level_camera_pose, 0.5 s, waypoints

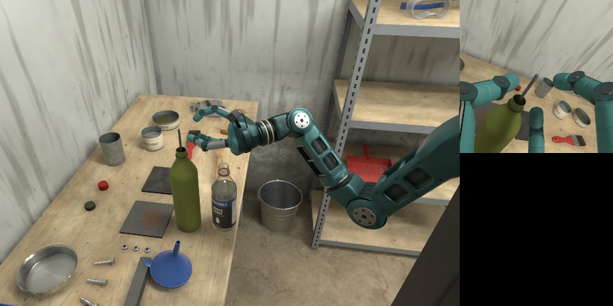R -78 449 690, -93 13 33, 34 -1 94, 46, tips 0 -31 152, 27 15 152, -27 16 152. Camera 820, 0 60 80, 100 0 0
R480612423407513533534499594046t500500500i500500500m500500500

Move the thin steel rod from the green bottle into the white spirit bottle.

R483619420408500540540500592046
